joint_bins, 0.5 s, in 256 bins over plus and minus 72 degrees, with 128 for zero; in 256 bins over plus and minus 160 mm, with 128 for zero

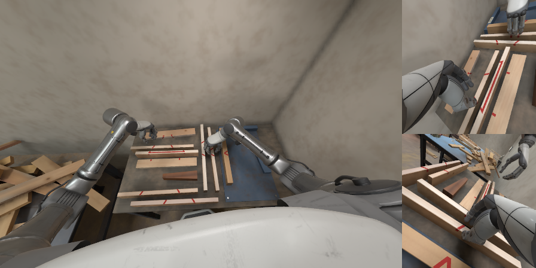R joints 16 30 -30 102 65 -79 -49, 495 -155 74, -9 0 -100, 5 100 0, 22, tips 15 31 134, 25 70 136, 6 70 135, -11 71 131. L joints 24 32 -28 105 47 -81 -1, 589 197 163, -20 7 -98, -70 69 19, 27, tips 15 -29 134, 25 -72 135, 7 -73 136, -11 -73 131. Torso joints 923. Base. Head -10 54. Camera 127 -13 803, 57 -10 -82, -18 -98 0

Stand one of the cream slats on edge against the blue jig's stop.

127 126 127 122 128 132 123 56 128 128 128 128 128 128 128 128 128 128 128 128 128 128 128 128 128 128 128 68 128 128 128 128 128 128 128 128 128 128 128 128 128 128 128 128 128 128
